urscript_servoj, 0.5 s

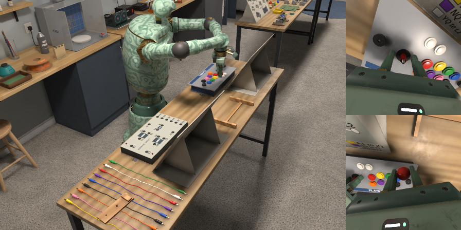R joints 127 38 -110 96 -103 99 -158, 547 -193 145, 1 0 -100, 3 -100 0, 34. L joints 104 16 -91 92 124 -108 109, 514 29 67, -1 0 -100, -2 -100 0, 46. Torso joints 208. Base. Camera 698 -1941 1035, -21 80 -56, 97 22 -5
servoj([2.2241, 0.6580, -1.9186, 1.6804, -1.8018, 1.7342, -2.7531]) # right
rq_move(177) # right
servoj([1.8123, 0.2861, -1.5909, 1.6090, 2.1695, -1.8807, 1.9077]) # left
rq_move(149) # left
set_torso([0.208])
set_base([0.000, 0.000, 0.0000])

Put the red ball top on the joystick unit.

servoj([2.2102, 0.5917, -1.8944, 1.6705, -1.7955, 1.7311, -2.6930]) # right
rq_move(199) # right
servoj([1.8757, 0.3116, -1.5847, 1.6307, 2.2465, -1.9112, 1.9188]) # left
rq_move(142) # left
set_base([0.000, 0.000, 0.0001])
